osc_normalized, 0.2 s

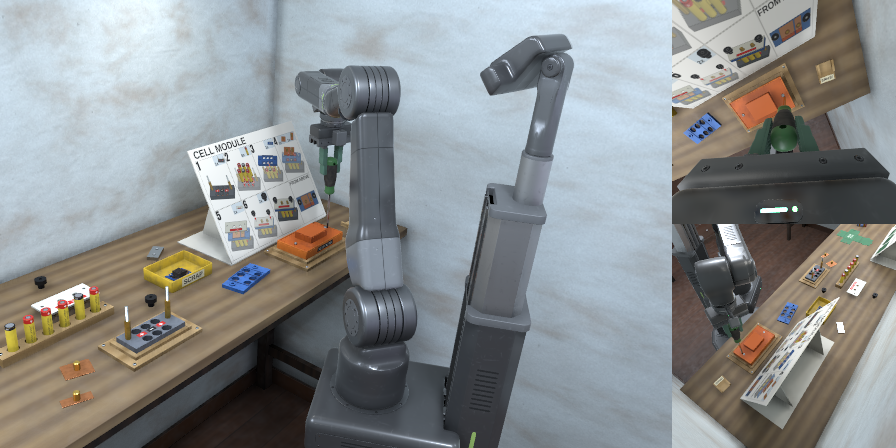R 258 -490 1034, -2 -2 -100, -72 -69 2, 31. Base. Camera 15 1059 1587, 12 -90 -41, -98 -17 8

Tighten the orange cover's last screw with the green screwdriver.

[-0.009, -0.007, 0.018, 0.000, 0.000, 0.000, 0.61, 0.000, 0.000, 0.000]
